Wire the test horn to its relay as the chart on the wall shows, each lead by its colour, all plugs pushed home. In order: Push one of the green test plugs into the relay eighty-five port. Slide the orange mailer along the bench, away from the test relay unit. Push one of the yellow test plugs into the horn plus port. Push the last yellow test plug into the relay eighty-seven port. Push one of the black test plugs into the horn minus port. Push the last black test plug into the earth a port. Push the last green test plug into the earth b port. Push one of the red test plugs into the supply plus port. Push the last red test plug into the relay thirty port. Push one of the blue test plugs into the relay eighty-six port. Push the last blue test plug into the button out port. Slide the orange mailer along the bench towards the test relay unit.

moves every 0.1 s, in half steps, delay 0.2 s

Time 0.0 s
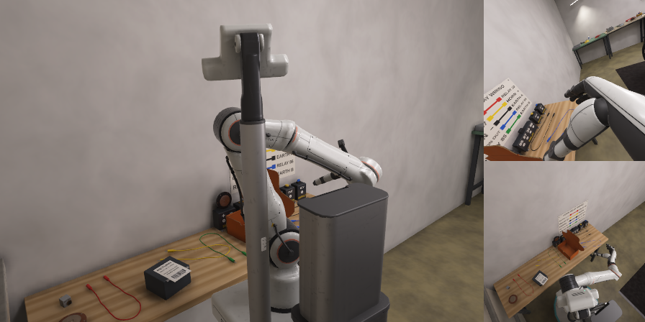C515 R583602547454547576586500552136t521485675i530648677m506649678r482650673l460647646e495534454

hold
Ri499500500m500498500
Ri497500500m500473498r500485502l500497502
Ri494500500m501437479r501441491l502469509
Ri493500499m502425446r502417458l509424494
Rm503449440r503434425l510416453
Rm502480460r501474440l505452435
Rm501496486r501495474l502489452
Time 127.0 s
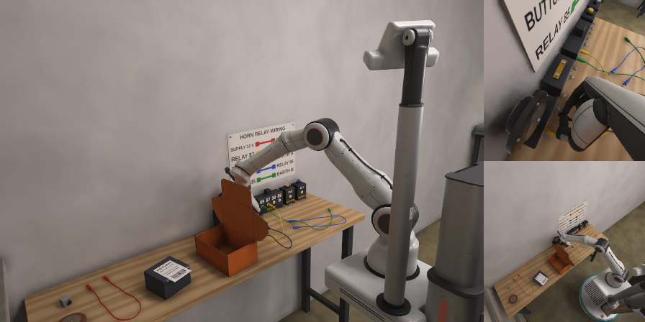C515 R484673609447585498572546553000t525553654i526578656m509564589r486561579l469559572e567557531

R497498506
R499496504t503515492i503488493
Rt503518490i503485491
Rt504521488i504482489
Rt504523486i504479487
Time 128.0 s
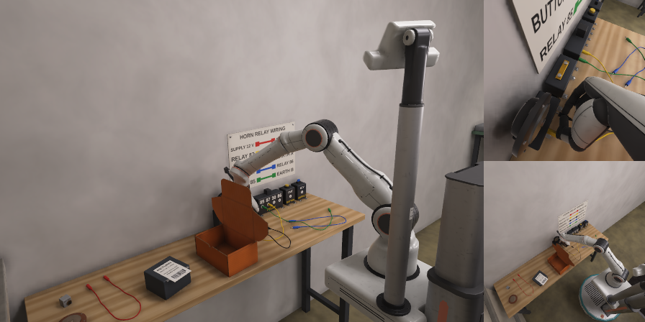C515 R483674610447585498572546553000t524553654i526578657m509564589r486561579l469559572e566558531

R497494508
R497494508
R496494510
R496496510
R494494511
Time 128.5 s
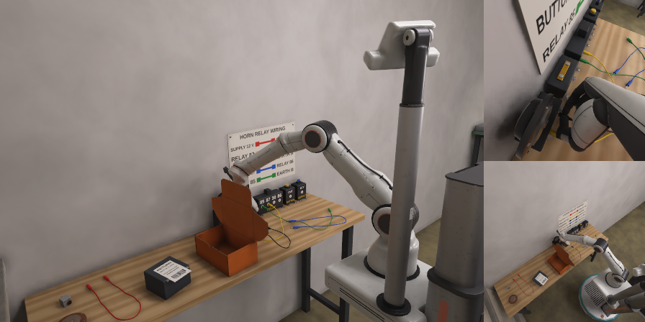C515 R482674611448585498572546553000t524554654i526578657m509564589r486561579l469559572e565559532

R494494513
R494494511
R496492510
hold
hold
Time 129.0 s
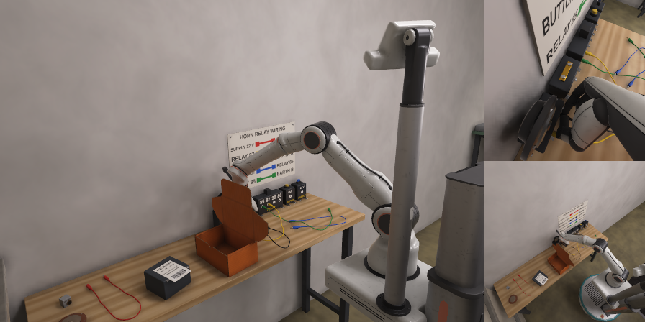C515 R481674613448585498572546553000t524554654i526578657m509564589r486561579l469559572e565560533

R494492511
R494490513
Rt505527483i506473481
R494490515
hold
R494490513
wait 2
R497492508
R500492502
R500492500
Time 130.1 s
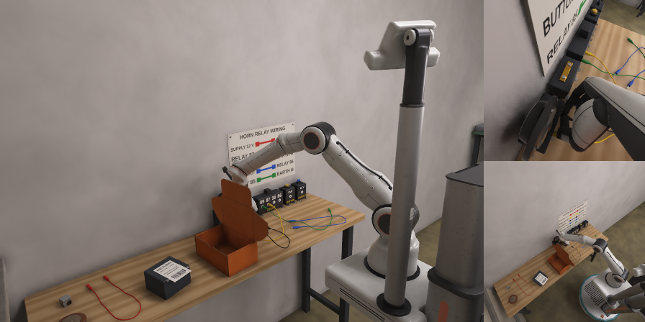C515 R481674613448585498572546552000t523554654i526578657m509564589r486561579l469559572e564560533

R502492498
R502492498
hold
hold
R502498498
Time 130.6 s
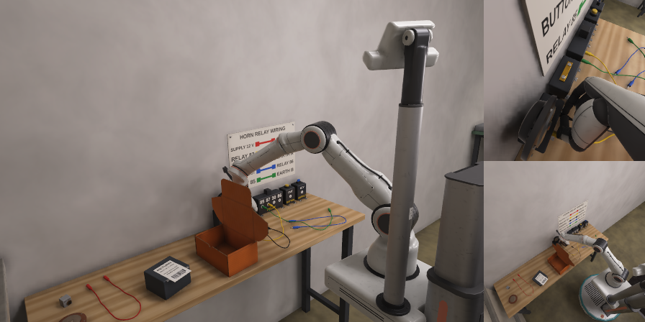C515 R481674613447585498572546553000t523554654i526578657m509564589r486561579l469559572e565559533

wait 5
R502498498
hold
Rt503520489i504480487
Rt501506497i501494497
Rt500499500i500501500
Rt500499500
Rt500498500i500502500
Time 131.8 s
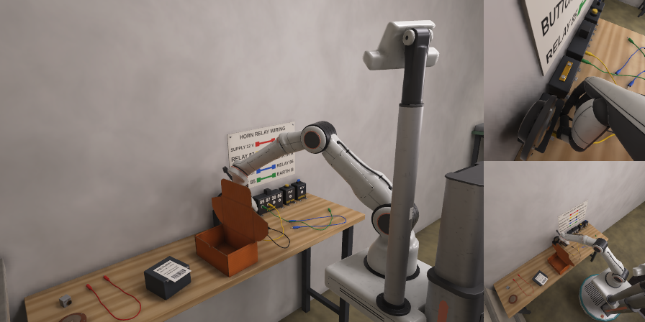C515 R481674613447585498572546553000t524554654i526578657m509564589r486561579l469559572e565559533

Rt500497500i500502500
Rt500493500i499507500m500499503r500499502l500499502
Rt500493500i498510499m500499508r500496505l501498505
Ri499506500m500499508r500495506l501498508
Rt501499500m500500509r500498508l501499505
